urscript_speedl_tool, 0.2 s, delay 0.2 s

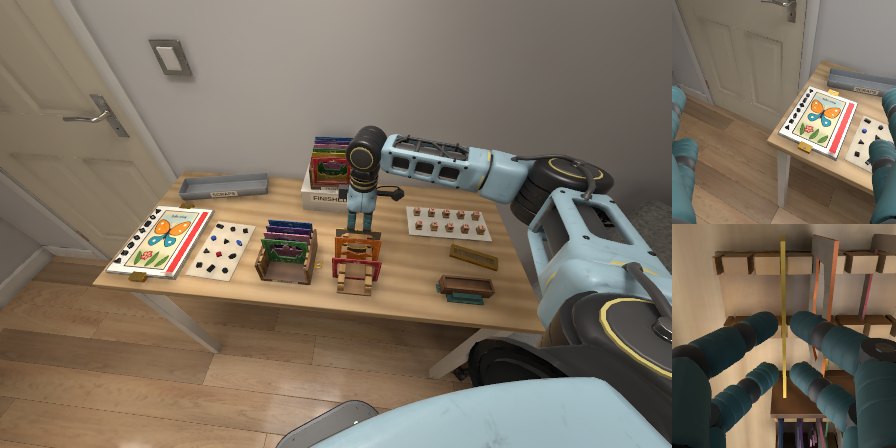R 59 489 423, 0 100 0, -11 0 -99, 6, tips 19 -11 131, 19 11 131, -19 11 131, -19 -11 131. L -515 175 88, -34 36 87, 93 -1 37, 112, tips 19 66 131, 19 -66 131, -19 -66 131, -19 66 131. Base. Head -24 49. Camera 1419, 0 75 66, 100 0 0

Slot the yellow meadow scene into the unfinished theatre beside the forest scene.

speedl(in_tool([0.002, 0.001, 0.029, 0.00, 0.00, 0.00]), a=5) # right
rq_move(241) # right
set_thumb([0.000, 0.000, 0.000]) # right
set_index([0.000, 0.000, 0.000]) # right
set_middle([0.000, 0.000, 0.000]) # right
set_ring([0.000, 0.000, 0.000]) # right
speedl(in_tool([0.000, 0.000, 0.000, 0.00, 0.00, 0.00]), a=5) # left
rq_move(0) # left
set_thumb([0.000, 0.000, 0.000]) # left
set_index([0.000, 0.000, 0.000]) # left
set_middle([0.000, 0.000, 0.000]) # left
set_ring([0.000, 0.000, 0.000]) # left
set_base([0.000, 0.000, 0.00])
set_head([0.00, 0.00])
